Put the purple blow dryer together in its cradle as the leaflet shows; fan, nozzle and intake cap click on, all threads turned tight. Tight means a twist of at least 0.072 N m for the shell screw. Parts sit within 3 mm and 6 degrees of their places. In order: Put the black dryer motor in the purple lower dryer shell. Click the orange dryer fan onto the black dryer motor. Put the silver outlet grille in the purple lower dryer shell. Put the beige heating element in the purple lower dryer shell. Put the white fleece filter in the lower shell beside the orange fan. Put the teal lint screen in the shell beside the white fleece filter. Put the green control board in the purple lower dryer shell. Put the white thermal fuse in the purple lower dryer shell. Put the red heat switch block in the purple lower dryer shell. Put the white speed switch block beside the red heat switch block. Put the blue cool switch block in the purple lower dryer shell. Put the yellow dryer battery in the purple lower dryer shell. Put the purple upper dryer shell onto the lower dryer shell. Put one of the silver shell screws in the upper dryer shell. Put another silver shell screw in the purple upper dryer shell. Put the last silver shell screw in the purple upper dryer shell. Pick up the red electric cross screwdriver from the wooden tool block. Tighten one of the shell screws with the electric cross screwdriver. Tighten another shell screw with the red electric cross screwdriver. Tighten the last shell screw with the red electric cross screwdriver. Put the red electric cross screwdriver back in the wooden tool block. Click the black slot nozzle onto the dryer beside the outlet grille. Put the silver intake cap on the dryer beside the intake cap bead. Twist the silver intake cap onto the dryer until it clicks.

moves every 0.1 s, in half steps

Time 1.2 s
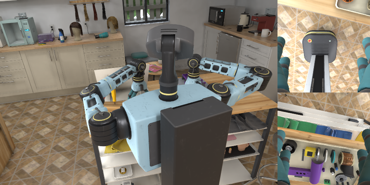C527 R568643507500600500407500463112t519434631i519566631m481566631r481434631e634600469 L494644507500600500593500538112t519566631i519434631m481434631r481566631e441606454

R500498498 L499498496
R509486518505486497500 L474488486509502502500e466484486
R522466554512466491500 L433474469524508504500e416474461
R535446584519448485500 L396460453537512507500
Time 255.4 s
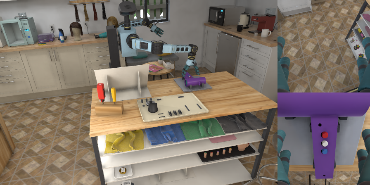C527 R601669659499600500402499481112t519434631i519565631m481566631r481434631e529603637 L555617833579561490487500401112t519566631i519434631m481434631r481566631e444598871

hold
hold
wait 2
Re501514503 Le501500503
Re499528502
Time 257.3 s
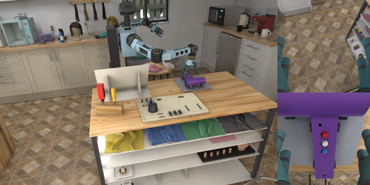C527 R601669659499600500402499481112t519434631i519565631m481566631r481434631e528619639 L555616833579561490487500401112t519566631i519434631m481434631r481566631e444599871

R464464409484536496500t500512500i500488500m500488500r500512500
R450450371478550495500t500512500i500489500r500512500
R440446358476556494500t500511499i500490499m500490499r500511499
R434448357476560496500t500511498i500490500m500490500r500511500
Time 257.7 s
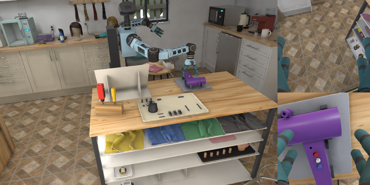C527 R595663642501600490400501504088t519449631i519553631m481553632r481447631e520614632 L555616833579561489487500401112t519566631i519434631m481434631r481566631e444599871

R426450361477562497500t500512492i500489497m500489498r500511495
R418456366480564496500t500515485i500488490m500489491r500512488
R408460368482564497500t500515484i500486485m500487486r500517483
R397466374484566496500t500512487i500485483m500485483r500514484
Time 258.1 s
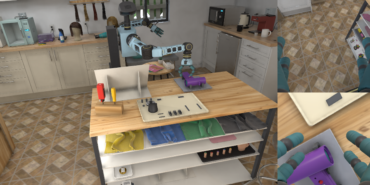C527 R583656619498598479407506537055t519467617i519538624m481539625r481463622e508605625 L556617833579561489487500401112t519566631i519434631m481434631r481566631e444599871

R387472381486568496500t500509491i500488487m500487486r500511488
R379480390488570497500t500508496i500491491m500490490r500509493
R369488399490570498500t500510498i500492495m500492494r500508496
R362498410493572497500i500491497m500491497r500510498
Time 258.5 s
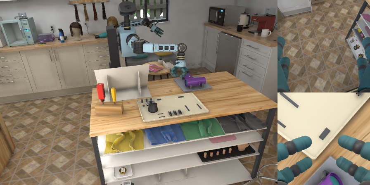C527 R564653601491596475428511569030t519479609i519525610m481525610r481476610e493593621 L555616833579561489487500401112t519566631i519434631m481434631r481566631e444599871

R355506422496572498500t500505500i500490499m500490499r500506499
R350518435499574497500t500503500i500494499m500494499r500505499
R346528448503574499500t500502500i500495500m500495500r500504500e420454514
R344540464505576498500t500503499i500497498m500496498r500505498e421464517
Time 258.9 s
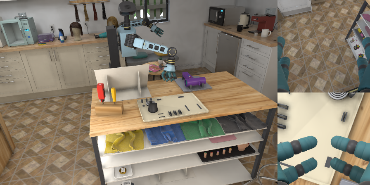C527 R541655589483596479461513591015t519485609i519516609m481517609r481483609e479582623 L555616833579561489487500401112t519566631i519434631m481434631r481566631e445598871

R343550482509576499500t500501500i500498500m500498500r500502500e428474517
R346560500513576501500e433478520
R352568516514574502500e440486518
R360574528516572503500e445494516
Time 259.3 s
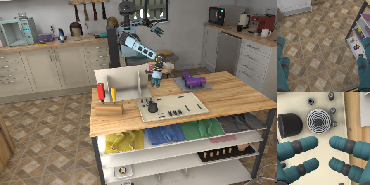C527 R516664588478597493502508600012t519486609i519514609m481515609r481485609e468578626 L555616833579561489487500401112t519566631i519434631m481434631r481566631e445598871

R373578533517566501500
R408578528513548501500
R444572520508528501500
R475552509
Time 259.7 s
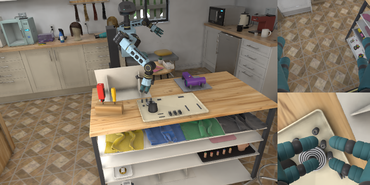C527 R499677593477597507532501595012t519486609i519514609m481515609r481485609e463579627 L555616833579561489487500401112t519566631i519434631m481434631r481566631e444598871

hold
hold
hold
hold
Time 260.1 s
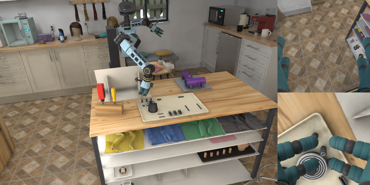C527 R498681593477597508534500594012t519486609i519514609m481515609r481485609e463581626 L555616833579561490487500401112t519566631i519434631m481434631r481566631e444598871

R500512500
R501524498500502500500
R501534498
R500536500
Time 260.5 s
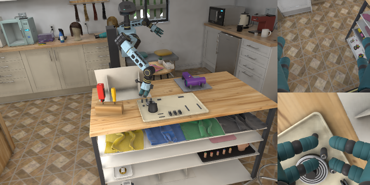C527 R498685593477597508534500594012t519486609i519514609m481515609r481485609e465582625 L555616833579561490487500401112t519566631i519434631m481434631r481566631e444598871

R499530502
R499520502
R499512502
hold
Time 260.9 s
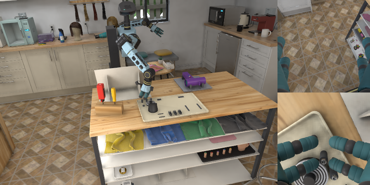C527 R498688593477597508534500594012t519486609i519514609m481515609r481485609e467584624 L555616833579561490487500401112t519566631i519434631m481434631r481566631e444598871

hold
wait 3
Rt500505500i500495500m500495500r500505500
hold
Rt500505500i500495500m500495500r500505500
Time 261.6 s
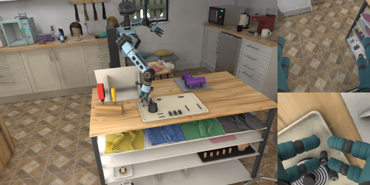C527 R498688593477597508534500594006t519489609i519511609m481512609r481488609e467584624 L555616833579561490487500401112t519566631i519434631m481434631r481566631e444598871

Rt500505500i500495500m500495500r500505500
Rt500505500i500495500m500497500r500503500
Rt500504500i500495500m500501500r500499500
Rt500500499i500499499m500497498r500503498
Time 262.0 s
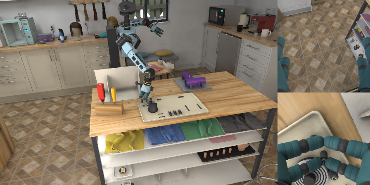C527 R498688593477597508534500594000t519494610i519507610m481510609r481490609e467584624 L555616833579561490487500401112t519566631i519434631m481434631r481566631e444598871

Ri500499498
Rt500502498i500498497m500495498r500505498
Rt500502499
Ri500498499
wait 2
R500498500
R500494500
R499490502
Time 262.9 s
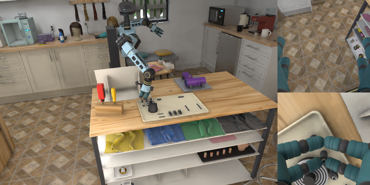C527 R498688593477597508534500594000t519494609i519507609m481509610r481490610e467584624 L555616833579561490487500401112t519566631i519434631m481434631r481566631e444598871

R499486502e488500503
R497480501e485498505
R498476499e487494505
R498474499
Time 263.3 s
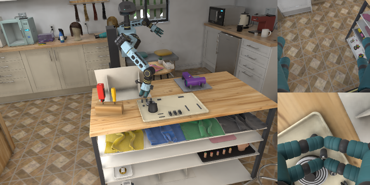C527 R498685593477597508534500594000t519494609i519507609m481508609r481492609e465583625 L555616833579561490487500401112t519566631i519434631m481434631r481566631e445598871

R500472500
R499466502
R499462502
R499470502
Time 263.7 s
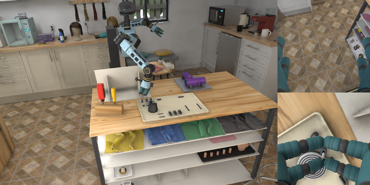C527 R498680593477597508534501594000t519494609i519507609m481508609r481492609e463581626 L555616833579561490487500401112t519566631i519434631m481434631r481566631e444598871

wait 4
Rt500501499
hold
hold
R499500502
hold
hold
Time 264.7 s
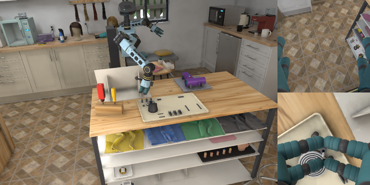C527 R498678593477597508534500594000t519494609i519507609m481508609r481492609e463580627 L555616833579561490487500401112t519566631i519434631m481434631r481566631e444598871

R551484508500490500500
R602470515500480500500e544514484
R645460522500472500500e564524477
R661458524500470500500e575534475
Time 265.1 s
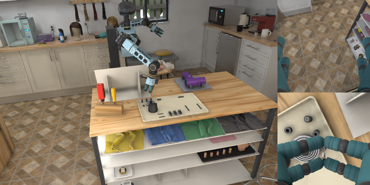C527 R510675594476597506526500596000t519494609i519507609m481507609r481492609e468581625 L555616833579561490487500401112t519566631i519434631m481434631r481566631e444598871

R664458532500468500500e586542476
R664462539500466500500e595550479
R662468549498466499500e599556485
R661472557498464499500e605566492
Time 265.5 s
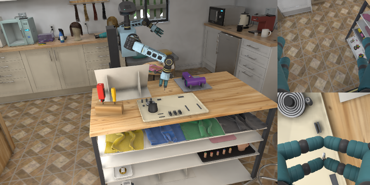C527 R537669599475597502508500600000t519494609i519507609m481507609r481492609e483589621 L555616833579561490487500401112t519566631i519434631m481434631r481566631e444598871

R657476566499464497500e608574500
R652478577501462498500
R641476594501462498500t500500499i500499498
R627472612500460500500i500499498
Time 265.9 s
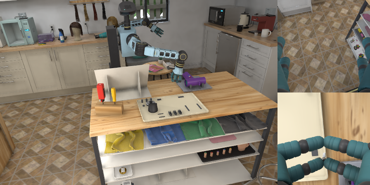C527 R562665611475597497488500599000t519494609i519507609m481507609r481492609e500601622 L555616833579561490487500401112t519566631i519434631m481434631r481566631e444598871

R609468628498460499500i500499499
R593464641498462499500
R580466651499462497500t500501500
R569468657501462498500
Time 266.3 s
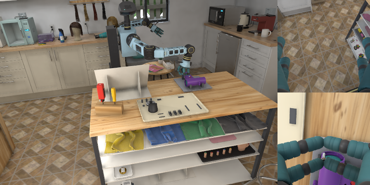C527 R578660632476597491467500594000t519493608i519507608m481507609r481492609e515609628 L555616833579561490487500401112t519566631i519434631m481434631r481566631e444598871

R557476663501464498500i500498499
R548486665500466500500e580516562
R540496669500466500500e577500565
R532504666500466500500e573490568
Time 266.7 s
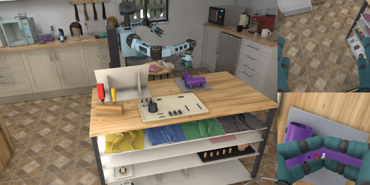C527 R587658658478597487449500586000t519493608i519507608m481507609r481492609e528612638 L555617833579561490487500401112t519566631i519434631m481434631r481566631e444598871

R526512650501470498500e565490567
R520524628503476499500t500502499e554496562
R511536587503484499500e535508545
R506546548
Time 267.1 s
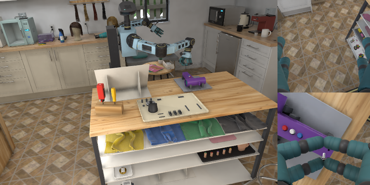C527 R591661680481597484437500577000t519494608i519507608m481507609r481492609e537611648 L555617833579561490487500401112t519566631i519434631m481434631r481566631e444598871

R501554518
R500552504
R498538499
Rt500501499
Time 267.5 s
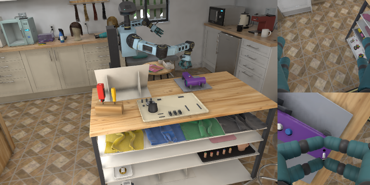C527 R592669682481597484435500576000t519494608i519507608m481507609r481492609e538614649 L555616833579561490487500401112t519566631i519434631m481434631r481566631e444598871

hold
hold
R498500499
Ri500499499
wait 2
R496498498
hold
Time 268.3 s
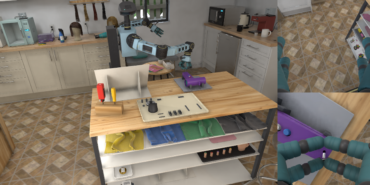C527 R592670682481597484436500576000t519494608i519507608m481507609r481492609e538614649 L555617833579561490487500401112t519566631i519434631m481434631r481566631e444598871

hold
hold
R496500498498498499500
R494502498497498497500
R494504498
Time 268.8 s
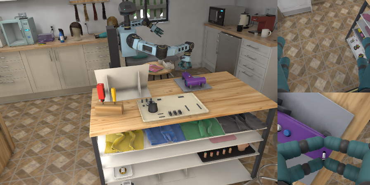C527 R592670682482597483435501576000t519494608i519507608m481507609r481492609e538614649 L555617833579561490487500401112t519566631i519434631m481434631r481566631e444598871

R494504498498498495500
R496504500
R497504501
hold
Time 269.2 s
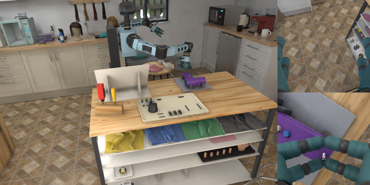C527 R591671682484597482434503575000t519494608i519507608m481507609r481492609e537615648 L555616833579561490487500401112t519566631i519434631m481434631r481566631e444598871

hold
R498500499
R498500499
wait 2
R498500499
R498504499
R498506499
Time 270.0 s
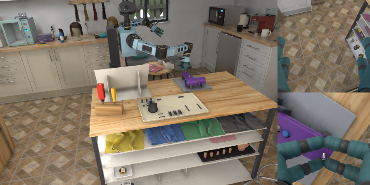C527 R591671682484597482434503575000t519494608i519507608m481507609r481492609e537615648 L555617833579561490487500401112t519566631i519434631m481434631r481566631e444598871

R498510499
R498512499
R498514499
R498514499
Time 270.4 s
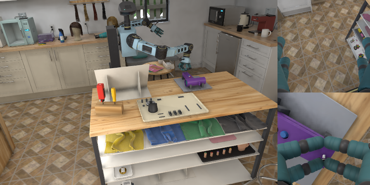C527 R591673682484597482434503575000t519494608i519507608m481507609r481492609e537615648 L555617833579561490487500401112t519566631i519434631m481434631r481566631e444598871

R498514499
R498510499
hold
hold
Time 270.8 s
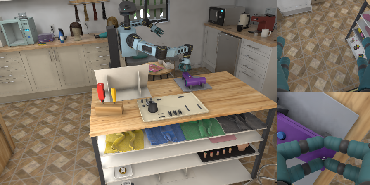C527 R591675682484597482434503575000t519494608i519507608m481507609r481492609e537616648 L555617833579561490487500401112t519566631i519434631m481434631r481566631e444598871

hold
Rt500501500
Rt500498500i500501500m500500499r500500499
R498500499t500494501i500505501m500504500r500496500
Rt500491501i500508501m500507500r500494500
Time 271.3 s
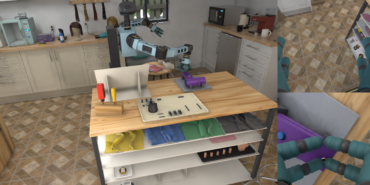C527 R591675682484597482434503575003t519490609i519510609m481509609r481491609e537616648 L555617833579561490487500401112t519566631i519434631m481434631r481566631e444598871

Rr500494500
Rr500496500
Rt500499500i500501500
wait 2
R498474499t500501500
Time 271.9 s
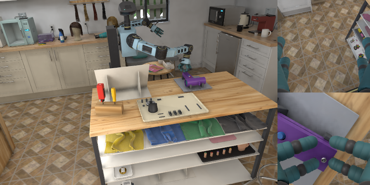C527 R591676682484597482434503575014t519485609i519515609m481514609r481486609e537616648 L555617833579561490487500401112t519566631i519434631m481434631r481566631e444598871

R492452492500496500500
R467452460502480501500
R437468423506462500500
R411490391508450501500
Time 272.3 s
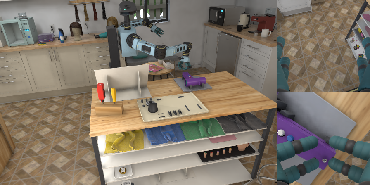C527 R588669677486597482428502570013t519486609i519515609m481514609r481486609e533613643 L556617833579561489487500401112t519566631i519434631m481434631r481566631e444598871

R397502374510442502500
R392508370510440502500
R391508372512438503500
R391508372512438503500
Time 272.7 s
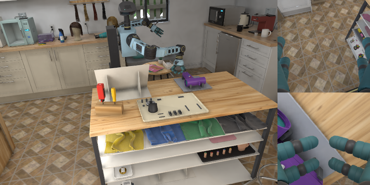C527 R572670657491598484410499543013t519486609i519515609m481514609r481485609e512607626 L555616833579561489487500401112t519566631i519434631m481434631r481566631e444598871

R391508372512438503500
R391508372510438502500
R391508372510438502500e361438489
R391508372510438502500
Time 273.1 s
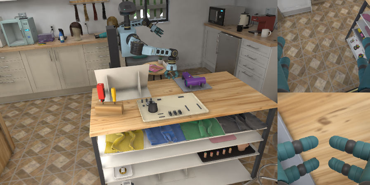C527 R555672636496599487400497509013t519486609i519515609m481514609r481485609e487595620 L555616833579561489487500401112t519566631i519434631m481434631r481566631e444598871

R393510373510440502500
R393510373510440502500
R394508371511438500500
R392508370511438500500e418478524
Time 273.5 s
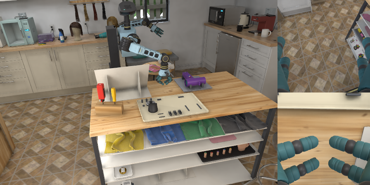C527 R538674616498600493403496476013t519486609i519515609m481514609r481485609e469588623 L555616833579561489487500401112t519566631i519434631m481434631r481566631e444598871

R394508371511438500500e428494522
R395510373509438499500e443506517
R401514380508442501500e460512512
R424532412506456500500e481520503
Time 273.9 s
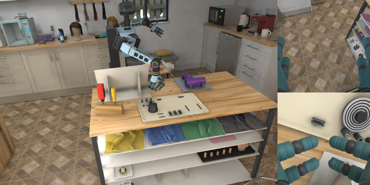C527 R521675595500600498417499445013t519486609i519515609m481514609r481485609e459588626 L555616833579561489487500401112t519566631i519434631m481434631r481566631e444598871

R455546446
R480540476500488500500
R494524493
R498508499
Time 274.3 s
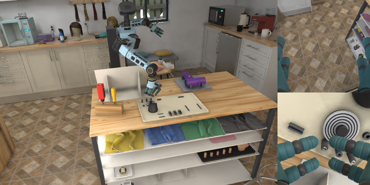C527 R516682588500600500424500436013t519486609i519515609m481514609r481485609e459590625 L555616833579561490487500401112t519566631i519434631m481434631r481566631e444598871

hold
hold
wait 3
R501500503
hold
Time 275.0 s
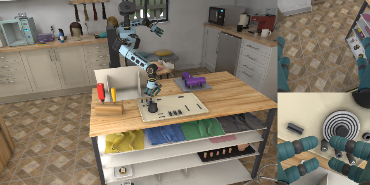C527 R515682589500600500424500435013t519486609i519515609m481514609r481485609e459590625 L555616833579561490487500401112t519566631i519434631m481434631r481566631e445598871

hold
hold
R497510501
R496522500
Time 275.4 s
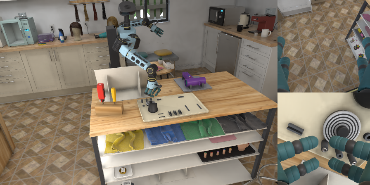C527 R515683589500600500424500435013t519486609i519515609m481514609r481485609e459590625 L555616833579561490487500401112t519566631i519434631m481434631r481566631e445598871

R496534500
R498536499
R498532499
R500522500
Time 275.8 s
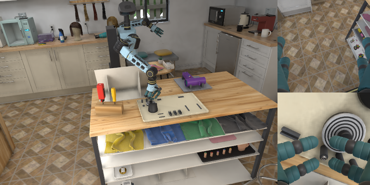C527 R515688589500600500424500435013t519486609i519515609m481514609r481485609e461592624 L555616833579561490487500401112t519566631i519434631m481434631r481566631e445598871

R499512502
hold
hold
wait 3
Rt500505500i500495500m500495500r500505500
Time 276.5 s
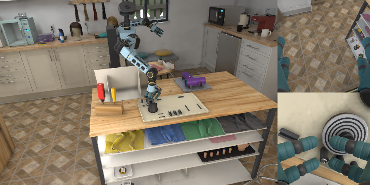C527 R515690589500600500424500435013t519486609i519515609m481514609r481485609e462592624 L555616833579561490487500401112t519566631i519434631m481434631r481566631e445598871

hold
Rt500505500i500495500m500495500r500505500
Rt500505500i500495500m500495500r500505500
Rt500505500i500495500m500499500r500501500
